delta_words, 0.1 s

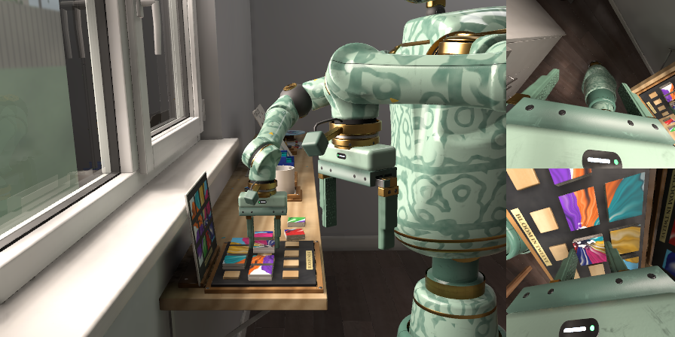R 8 432 1239, -1 100 0, -100 -1 9, 49. L 134 240 735, 0 100 0, -50 0 87, 110. Base. Camera 480, -1 20 98, 100 4 0

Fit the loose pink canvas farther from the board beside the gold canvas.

R down 2 away 1 close 10 L right 0 B500500500
